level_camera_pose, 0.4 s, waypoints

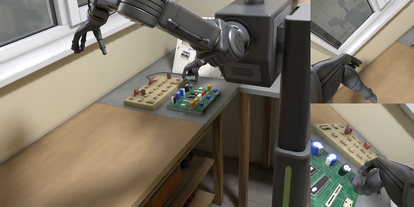R 109 739 1696, -2 100 -2, -85 0 53, 34, tips 13 16 105, 20 62 105, 6 62 105, -8 34 55, -18 33 48. L -239 380 1191, 0 100 0, 86 0 -51, 81, tips 13 10 103, 18 -89 104, 3 -90 105, -11 -90 102, -24 -88 86. Base. Camera 796, -4 44 90, 100 9 0
R527685674498600498415500553034t500500500i500500500m500500500r500500500l500500500 L440595548500600500586500449081t500500500i500500500m500500500r500500500l500500500 B500500500

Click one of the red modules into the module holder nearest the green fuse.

R527683674498600497415500553034r500500499l500500502
